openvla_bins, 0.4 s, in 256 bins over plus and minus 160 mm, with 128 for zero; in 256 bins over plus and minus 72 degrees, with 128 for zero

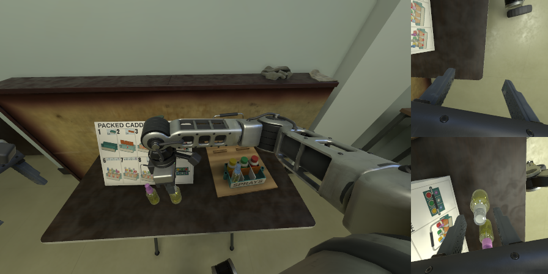R -110 149 448, 0 75 66, 11 66 -74, 44. L -392 129 286, 0 75 66, -12 65 -75, 75. Base. Head -19 41. Camera 526, 0 -75 -66

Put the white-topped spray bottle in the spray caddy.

128 144 142 128 128 128 102 128 128 128 128 128 128 175 128 128 128 128 128
